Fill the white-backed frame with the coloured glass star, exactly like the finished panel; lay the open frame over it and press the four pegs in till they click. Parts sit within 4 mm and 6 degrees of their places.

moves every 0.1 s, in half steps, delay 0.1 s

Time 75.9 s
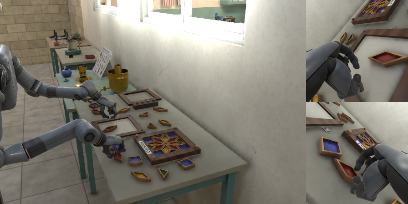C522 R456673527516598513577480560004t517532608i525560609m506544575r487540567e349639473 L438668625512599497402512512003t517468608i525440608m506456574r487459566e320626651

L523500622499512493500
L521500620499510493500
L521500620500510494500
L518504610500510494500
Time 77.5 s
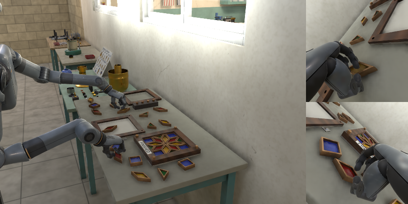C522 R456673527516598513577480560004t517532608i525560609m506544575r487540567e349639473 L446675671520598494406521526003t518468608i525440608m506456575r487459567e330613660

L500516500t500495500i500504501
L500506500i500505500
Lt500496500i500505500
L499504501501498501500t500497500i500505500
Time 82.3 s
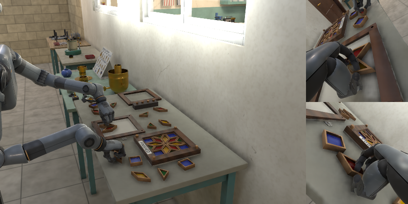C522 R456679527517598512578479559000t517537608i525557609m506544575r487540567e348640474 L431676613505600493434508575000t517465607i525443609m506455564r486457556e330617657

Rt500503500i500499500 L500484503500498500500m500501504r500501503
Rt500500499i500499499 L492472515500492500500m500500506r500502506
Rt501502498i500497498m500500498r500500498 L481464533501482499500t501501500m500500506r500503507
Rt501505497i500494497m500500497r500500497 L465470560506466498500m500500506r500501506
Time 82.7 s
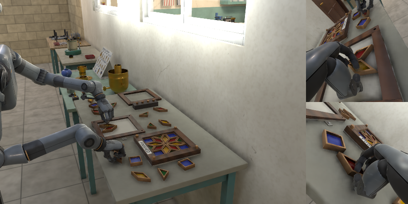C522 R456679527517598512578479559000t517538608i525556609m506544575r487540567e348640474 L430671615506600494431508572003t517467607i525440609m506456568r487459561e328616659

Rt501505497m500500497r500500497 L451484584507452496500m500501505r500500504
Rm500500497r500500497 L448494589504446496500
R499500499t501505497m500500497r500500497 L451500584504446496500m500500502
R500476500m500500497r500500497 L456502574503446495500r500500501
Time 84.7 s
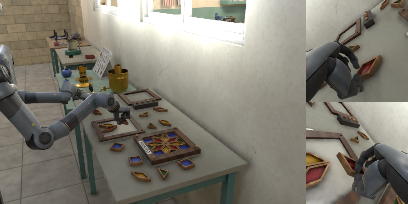C522 R457666595509599511556486582000t517538607i525554609m506544564r487542557e382637504 L401672665516598513426521436004t517468607i525440609m506456575r487460567e284635636

hold
hold
R499500499
R500504497503500500500
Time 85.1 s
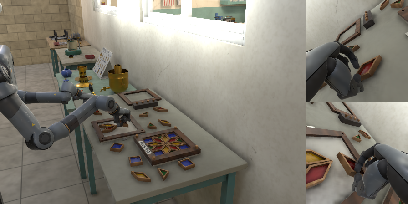C522 R457668595509599512556485581000t517538607i525554609m506544564r487542557e382637504 L401672665516598513426521436004t517468607i525440609m506456575r487460567e284635636

R501514499506500498500
R501526499509500498500
R500524500
R500516500
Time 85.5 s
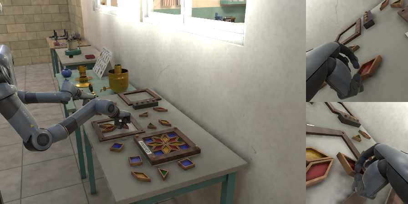C522 R457672595510598516556481581000t517538607i525554609m506544564r487542557e380638503 L401672665516598513426521436004t517468607i525440609m506456575r487460567e284635636

R497510500
R496508498
R497510500
R499512501
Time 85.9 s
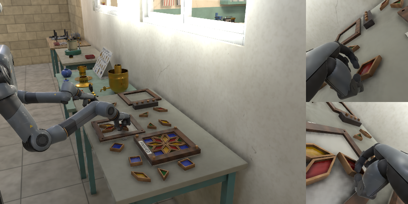C522 R457674595510598516556481581000t517538607i525554609m506544564r487542557e379639503 L401672665516598513426521436004t517468607i525440609m506456575r487460567e284635636

R500514500
R500512500
R500508500
hold
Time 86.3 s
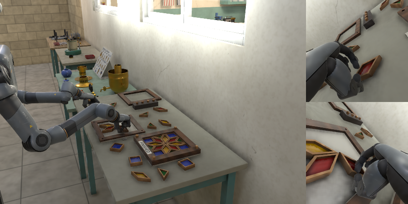C522 R457677595510598516556481581000t517538607i525554609m506544564r487542557e379639503 L401672665516598513426521436004t517468607i525440609m506456575r487460567e284635636

hold
R500502500t501503499i500497499 L501514499e501498501
Rt501500500i500499500 L500528497
Rt500499500i500501500 L500530497
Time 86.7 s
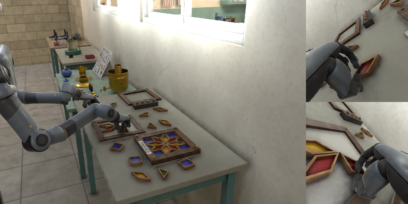C522 R457677595510598516556481581000t517538607i525554609m506544564r487542557e379639503 L401674665516598513426521436004t517468607i525440609m506456575r487460567e285635636

Rt500498500i500502500 L500524497t500498500i500502500
R501498499t500497500i500503500 L501514499t500495500i500505500
R501496499t500497500i500503500 L500508500
R500490500t500497500i500504500 Li500505500
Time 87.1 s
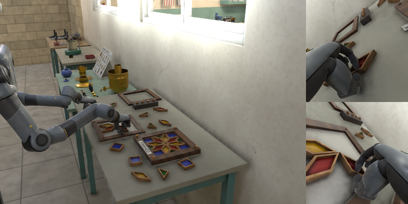C522 R457677595510598516556481581000t517535607i525557609m506544564r487542557e379639503 L401678665516598513426521436000t517465607i525443609m506456575r487460567e285636635

R500482500m500500504r500499503 Lt500497500i500505500
R502462496t500498500m500500506r500499505 Lt500501500i500500501
R504444486m500499507r500498506 Lt500500499i500501499
R513436454500498500500m500500506r500499506 Lt501497498i500503498m500500497r500500497
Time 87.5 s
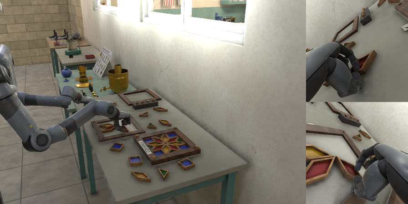C522 R457669594510598516556481581003t517533607i525560609m506544570r487541562e380638502 L401678665517598513426521436000t517464607i525445609m506456575r487460567e285636635

R522438422500494500500m500500504 Lt501495498i500505497
R529460397500494500500m500500503r500500503 Lt501495498m500500497r500500497
R532484383500494500500 L501496499t501494498i500505498m500500497r500500497
R534498379500492500500m500500501 L504474496m500500497r500500497
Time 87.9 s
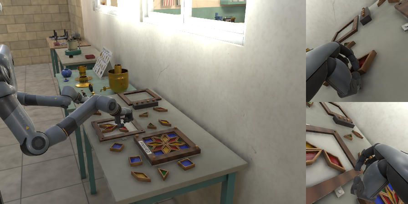C522 R463661573510598517553481583003t517532607i525560609m506543575r487540566e382636487 L401678665516598513426521436000t517463607i525446608m506456571r487459563e285636635

R534500379500492500500e494480430 L511448488m500500497r500500497
R534502379500494500500 L529436461500502500500t501494497i500506497m500500497r500500497
R534502379500494500500 L548440431500506503500
R534502379500494500500 L563462409498506504500m500500497r500499498e571518493
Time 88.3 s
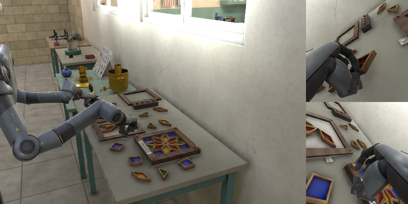C522 R470661548509598517548480585003t517532607i525560609m506543575r487540566e381631473 L407666657516598513424520438000t517463607i525447608m506456567r487459559e291637635

R534502379500494500500 L571486399498506504500e579518483
R535502377500492500500 L574498397497506503500e584518474
R534500379500492500500 L571500396497508503500m500499498r500499499
R532502380500494500500 L565502405497508503500
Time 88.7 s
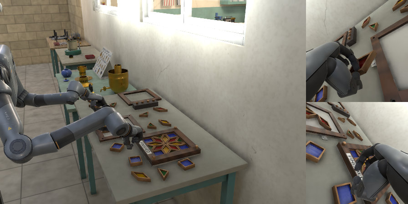C522 R478661521509598518543480588003t517532607i525560609m506543575r487540566e382625463 L422665635514598510421517441000t517463607i525447608m506456565r487458558e308641630

R532502380500494500500 L559504416497506503500
R532506386500494500500 L543512435497504503500
R529514397500494500500 L528518456
R522528419 L514514480499502499500
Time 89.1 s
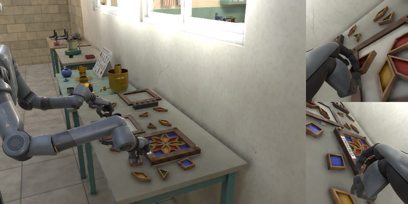C522 R484662499509598519540479589003t517532607i525560609m506543575r487540566e385620460 L431666621512599509419515443000t517463607i525447608m506455564r487458557e318641625

R515540444499496501500 L505504493499502499500
R507548469
R504548486
R502532496
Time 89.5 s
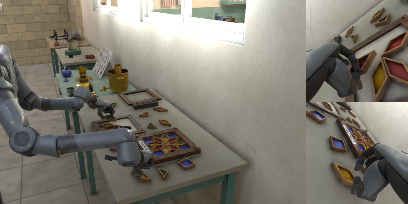C522 R487670489507598519538479590003t517532607i525560609m506543575r487540566e390617462 L433668620513599508419515444000t517463607i525447608m506455564r487458557e320641624

hold
hold
hold
hold
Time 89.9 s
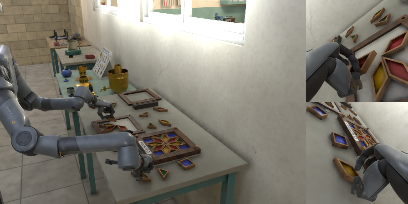C522 R487673488508598519538480590003t517532607i525560609m506543575r487540566e391618464 L433668620513599508419515444000t517463607i525447608m506455564r487458557e320641624

L503512500
L503524500499500499500
L501522499
L500514500
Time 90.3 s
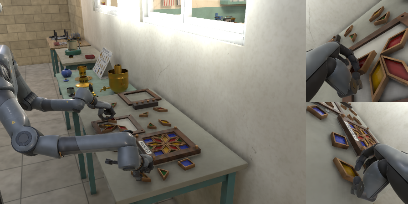C522 R487673488508598519538480590003t517532607i525560609m506543575r487540566e391618464 L433671620513599508419515444000t517463607i525447608m506455564r487458557e320641623

L500508497
L500508497
L500510497
L500512500
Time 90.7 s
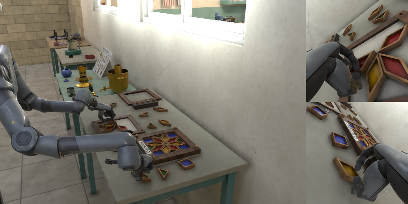C522 R487673488508598519538480590003t517532607i525560609m506543575r487540566e391618464 L433673619513599508419515444000t517463607i525447608m506455564r487458557e319642623

L499514501e498498507
L499514501
hold
hold
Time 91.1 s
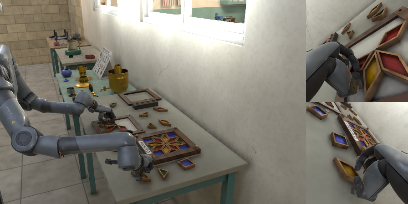C522 R487673488508598519538480590003t517532607i525560609m506543575r487540566e391618464 L433676619513599508419515444000t517463607i525447608m506455564r487458557e319641624

L499500499
hold
L500500500
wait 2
R500514500501500499500 Lt501497499i500503499
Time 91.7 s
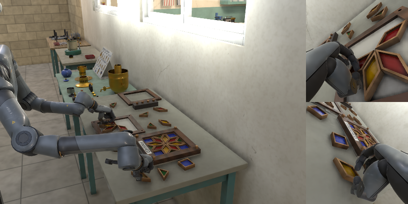C522 R487673488508598519538480590003t517532607i525560609m506543575r487540566e391618464 L433676619513599508419515444000t517463607i525447608m506455564r487458557e319641624

R500526500 L500502500t500499500i500501500
R500528500 Lt500501500i500499500
R500522500t501503500i500497500 L500500500t500502500i500498500
R500516500t500505500i499495500 L500498500t500503500i500497500
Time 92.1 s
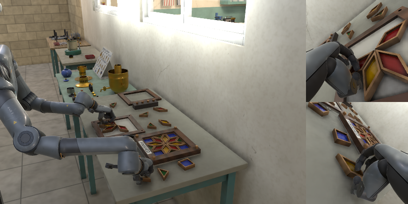C522 R487678488508598520538479590002t517533607i525560609m506543575r487540566e392618466 L433676619514599508419516444000t517464608i525446609m506455564r487458557e319641624

R500508500 L500494500t500503500i500497500
Rt500503500i500495500 L500490500i500495500
Rt500503500i500501500 L500484503t500502500m500501504r500501503
Rt500500501 L498470513500502500500m500501507r500501505
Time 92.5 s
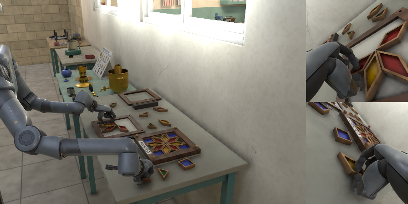C522 R488679488508598520538479590000t517537608i525555608m506543575r487540566e392618466 L433674619513599508419515444003t517467608i525441609m506455565r487458558e319641624

Rt501501499i500498499m500500499 L494458529500504500500m500501507r500501505
Rt501502498i500495499m500500497r500501498 L485464564500508500500m500500506r500501505
Rt501505497i499493498r500500497 L479478597500512500500m500500504r500501505
Ri500495498m500500497r500500497 L474488615500514500500m500500503e454480565
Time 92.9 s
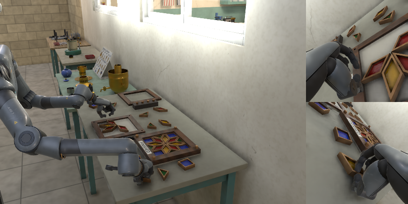C522 R488679488508598520538479590000t517537607i525554608m506544573r487540565e392618466 L431667629514599507416516448004t517468608i525440609m506456572r487460564e317640628

R500498500t501506497i500495498m500500497r500500497 L471496617501514499500e449474566
R500476500m500500497r500500497 L468498617500514497500e448470562
R499448501m500500497r500500497 L464500615499514499500e450466558
R494418511500504500500t501506497m500500497r500500497 L461498615501514499500e450460558
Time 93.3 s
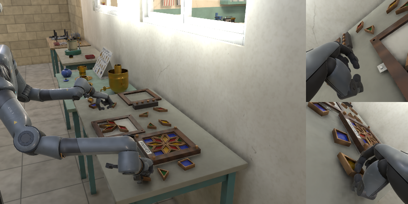C522 R488674489508598519538479590000t517537607i525554608m506544569r487540561e391618464 L423666657516599505411516458004t517468608i525440609m506456574r487460566e304633644

R486404529499510501500 L457498614501514499500
R472422562499518501500i500495497m500500497r500501498 L451498613500514497500
R462452593499524501500 L447500609500514497500
R455478609498528504500 L443500607501512499500
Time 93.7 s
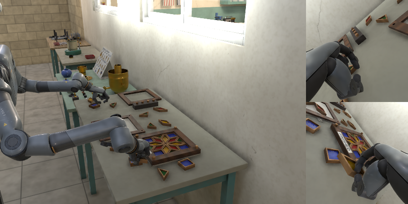C522 R482658501509598517549481585000t517537607i525554608m506544565r487541558e381620458 L413666681518598504407518468004t517468608i525440609m506456574r487460566e293623656

R454492613498530504500m500501498r500501499 L440500604501512499500
R452500615500532503500e462542526 L432500601501514499500
R452500615500532503500e468548542 L428500596500514497500
R454498613499530501500e476548554 L425500593499514499500
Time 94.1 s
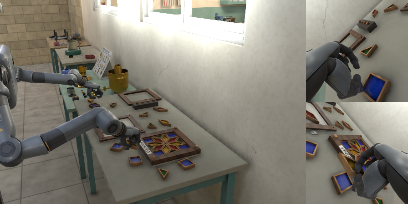C522 R472657525510599513567483572000t517537607i525554608m506545563r487542557e373628462 L399666702519598504405520478004t517468608i525440609m506456574r487460566e284607665

R454498613499530501500 L424502592500514500500
R457498614500532500500 L433506581501512499500
R457498614499532501500 L445514565501510499500
R455498612499530501500 L462526545500508500500
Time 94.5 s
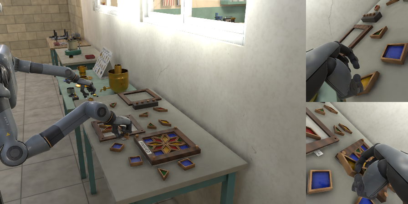C522 R463657546512599510580484557000t517537607i525554608m506545563r487542557e370636473 L385667719521598503403521486004t517468608i525440609m506456574r487460566e281597669

R454500611497530500500 L476532527
R455500612497532500500 L489522512
R455498612499532499500e503510588
R456504606499528499500e528496558
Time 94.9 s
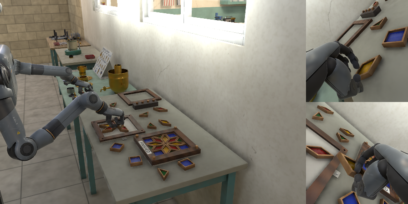C522 R453657571513599506592486538000t517537607i525554608m506545563r487542557e368642493 L381672724521598502403521488004t517468608i525440609m506456574r487460566e283602667

R460512597499526499500e549486540 L500500497
R472528573500520500500e542486529
R480540550500514500500e527490519
R487548528501508501500e521492503
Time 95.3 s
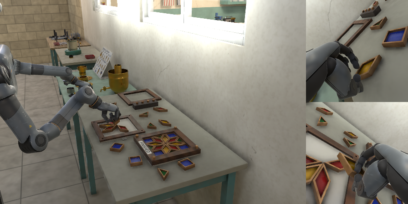C522 R445662590515599503597485521000t517537607i525554608m506545563r487542557e376640504 L381672724521598503403521488004t517468608i525440609m506456574r487460566e283602667

R495546512e510496496
R498528504e500500497
Re499500499
hold
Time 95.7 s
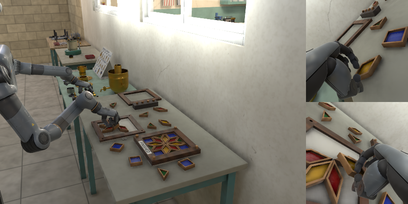C522 R444669592514599503597486519000t517537607i525554608m506545563r487542557e377639504 L381672724521598503403521488004t517468608i525440609m506456574r487460566e283602667

hold
R502512493503500497500t502506498i500494496r500501499
R503526489504500496500
R500524492504500496500
R500514500
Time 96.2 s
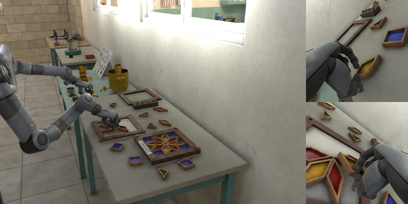C522 R444672591516599504597484519000t517537607i525554608m506545563r486543556e376640502 L381672724521598502403521488004t517468608i525440609m506456574r487460566e283602667

R500510508
R498508513
R498510510
R500512503
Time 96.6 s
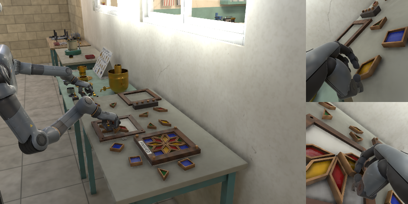C522 R444674592517598506597483519000t517537607i525554608m506545563r486543556e376640503 L381672724521598502403521488004t517468608i525440609m506456574r487460566e283602667

R500514497
R500514497
hold
R499502499
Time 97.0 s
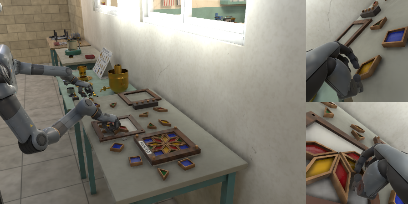C522 R444677592516598506597483519000t517537607i525554608m506545563r486543556e375640503 L381672724521598503403521488004t517468608i525440609m506456574r487460566e283602667

hold
hold
R500502500t501504498i500495497 L501514499499502499500
Rt500501499i500498499 L501528499
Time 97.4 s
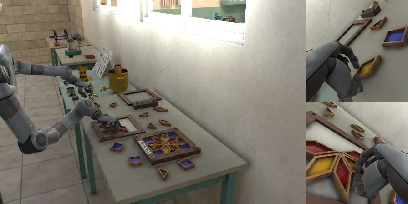C522 R444677592517598506597483519000t517537607i525554608m506545563r486543556e375640503 L381672724521598503403521488004t517468608i525440609m506456574r487460566e283602667

Rt500499500i500501500 L501532499500502500500
R501500499t500499500 L501524499t501497500i500503500
R501498499t500498500i500502500 L500514497t501495500i500505500
R501494499t500497500i500503500 L500506500t500495500
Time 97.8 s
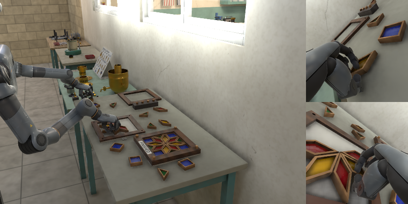C522 R444677592517598506597483519000t517536607i525555608m506545563r486543556e375640502 L381678723521598502403521490001t517467608i525441609m506456574r487460566e286606666

R500490500t500496500i500504500 Lt500496500i500505500
R500482500i500504500m500499503r500499502 Lt500497500i500505500
R502462496m500500506r500499505 Lt500501500i500501500
R508442488m500500506r500499505 Lt501498498i500501499m500500499r500500499
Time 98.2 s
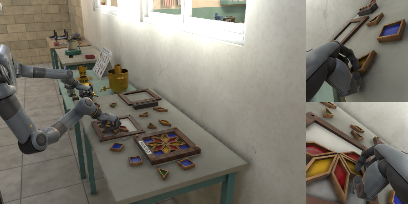C522 R444674592517598506597483519003t517532607i525559608m506544565r487542558e376640502 L382678723521598502403521490000t517463608i525446609m506456574r487460566e286606666

R525434459m500500506r500499505e518492476 Lt501495497i500503497m500500497r500500497
R544438429m500500505r500499505e521490454 Lt501494497i500505497
R559460407499502499500m500500504r500499504e515490441 Lm500500497r500500497
R567486395r500499503e507488435 L499496499m500500497r500500497
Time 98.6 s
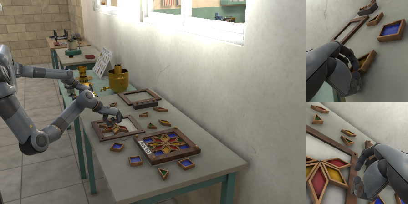C522 R449662584517598506597482519004t517532607i525560608m506544572r487541564e378639497 L381678723521598502403521490000t518463607i525446608m506456572r487460564e286606666

R569498391499502499500i500501501e503484431 L500474497m500500497r500500497
R569500391m500500501e502482434 L506448492t501494497m500500497r500500497
R570500389499502499500e502478439 L523428469500502500500
R569502388e502476442 L539428441500506500500i500505498m500500497r500499497
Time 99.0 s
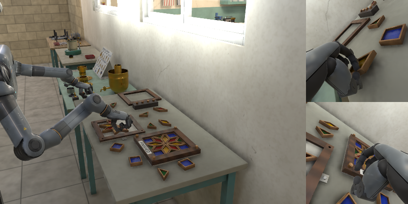C522 R466660558518598505597482518004t517532607i525561609m506544575r487540566e380634480 L382671722521598502403521490000t517463607i525446608m506456568r487460560e282600668

R569502388499504499500e505474445 L554450417501508501500
R569502391 L562480402500508503500m500500497
R570500392500502497500 L567496398499510501500m500499498r500499499
R570500392500502497500 L568500396500510500500
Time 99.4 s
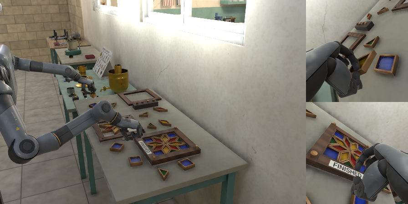C522 R481661534519598504597481516004t517532607i525561609m506544575r487540567e381629469 L394663703519598501402519495000t517462607i525446608m506456565r487459557e283596670

R567500392 L566500396500508500500
R567502392499502499500 L566500396499508501500
R567506395e521464473 L567500395499510501500
R561512403500502497500 L567500398501510501500
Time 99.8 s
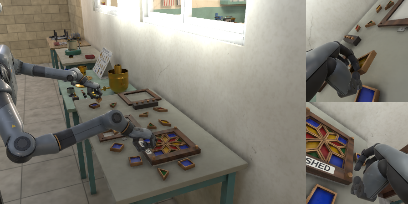C522 R496661511520598503597480515004t517532607i525561609m506544575r487540567e385622462 L408663681518598499402518502000t517462607i525446609m506455564r487458557e290606668

R548526422 L567500398501508501500
R533540447499502499500 L566500396500508500500
R519550470 L566500396499510501500
R508550488 L564500397499510501500
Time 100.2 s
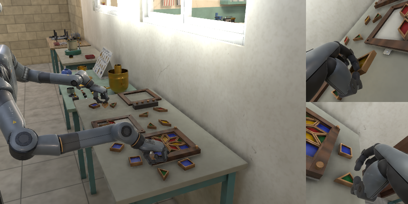C522 R505666497520598503597479514004t517532607i525561609m506544575r487540567e387619462 L421663662517598499402517507000t517462607i525446609m506455564r487458557e299614664

R503532497 L567500398500508500500
L563502399500508500500
L558504408501508501500t501494498i499506497r500499499
R499500499 L550508421501508501500
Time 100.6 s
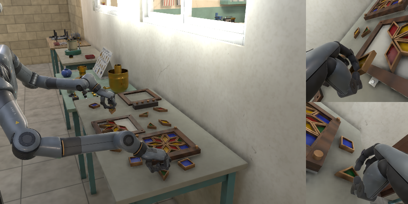C522 R507673495521598503597479514004t517532607i525561609m506544575r487540567e388621465 L435663640516599498402516514000t517462607i525446609m506455564r487458557e315621658

L535518443
L522526464497502500500
L509520484
hold
